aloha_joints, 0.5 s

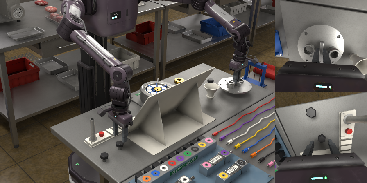R joints 91 40 -123 63 -60 15 30, 573 -360 69, 0 0 -100, -100 6 0, 50. L joints 85 40 -117 45 -65 18 -78, 584 441 64, 0 0 -100, 4 -100 0, 12. Torso joints 839. Base. Camera 1596 -1192 1013, -65 59 -49, 67 75 1
[1.479, 0.706, -2.034, 0.790, -1.128, 0.306, -1.364, 0.11, 1.591, 0.704, -2.153, 1.106, -1.052, 0.256, 0.524, 0.45, 0.839, 0.000, 0.000, 0.000]

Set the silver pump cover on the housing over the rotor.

[1.587, 0.793, -2.003, 0.965, -1.218, 0.244, -1.320, 0.00, 1.592, 0.711, -2.152, 1.114, -1.049, 0.252, 0.524, 0.45, 0.840, 0.000, 0.000, 0.000]
